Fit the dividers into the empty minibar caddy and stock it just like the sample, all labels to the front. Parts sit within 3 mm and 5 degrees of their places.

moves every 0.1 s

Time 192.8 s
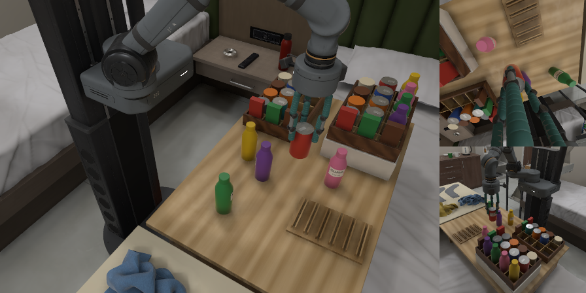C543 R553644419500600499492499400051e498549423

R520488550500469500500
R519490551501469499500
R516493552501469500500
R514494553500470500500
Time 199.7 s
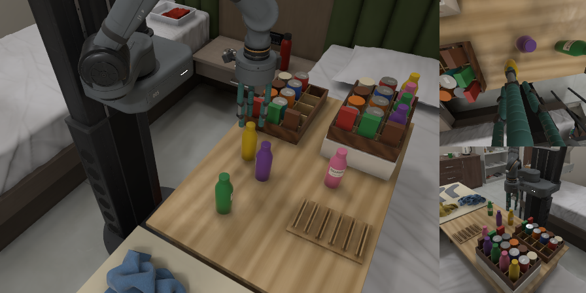C543 R521654441500600500503500400048e477542434

R500516500500499500460
R500508500500499499460
R500502500500500499460
R500500500500500500460
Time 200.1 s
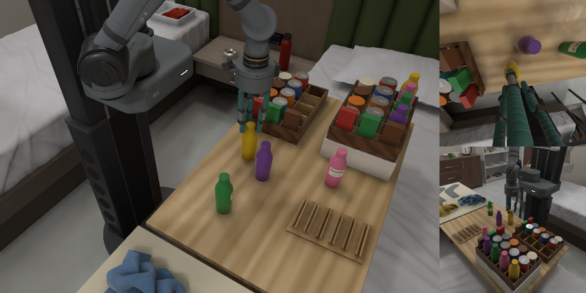C543 R521659441500600500504500400035e479544435

R500500500500500500465
hold
hold
hold
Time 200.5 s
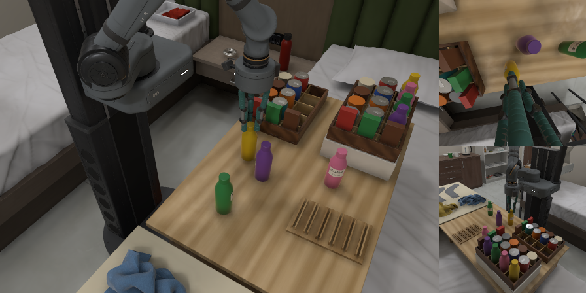C543 R521659441500600500504500400026e479544435

hold
R500486500e491497499
R500471500
R503458504500497500500
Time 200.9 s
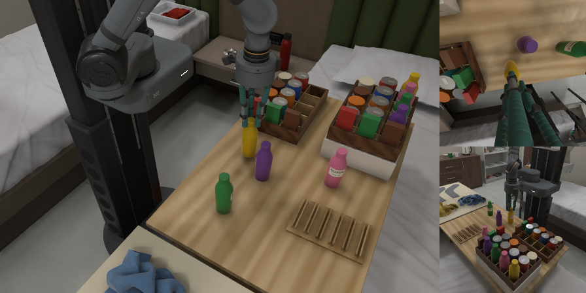C543 R521653441500600500504500400026e475542434

R507452508500494500500
R514452515500490500500
R521457523500486500500
R527466530499481500500
